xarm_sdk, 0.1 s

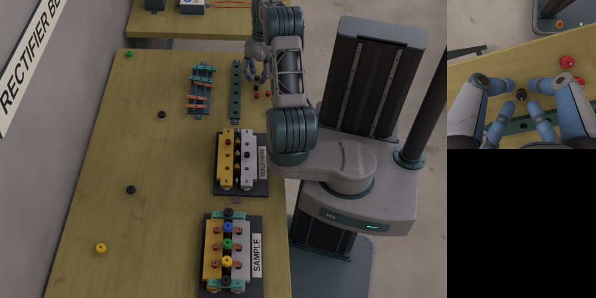R -347 -349 26, 0 -1 -100, 70 -71 1, 35, tips 0 -27 158, 28 0 158, 0 27 158, -28 0 158. Base. Camera 960 -83 1122, -64 -19 -75, -30 96 1
arm.set_servo_cartesian([-346.6, -349.1, 26.2, 179.7, 0.2, 44.8])
arm.set_gripper_position(184)
arm.move_thumb(0.0, -27.0, 157.5)
arm.move_index(27.8, 0.0, 157.5)
arm.move_middle(0.0, 26.7, 157.7)
arm.move_ring(-27.9, 0.0, 157.6)
base.move(0.0, 0.0, 0.0)

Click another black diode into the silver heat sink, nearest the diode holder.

arm.set_servo_cartesian([-345.7, -348.8, 24.1, 179.7, 0.3, 44.8])
arm.set_gripper_position(133)
arm.move_thumb(0.0, -22.0, 157.5)
arm.move_index(22.8, 0.0, 157.5)
arm.move_middle(0.0, 20.7, 157.7)
arm.move_ring(-22.9, 0.0, 157.6)
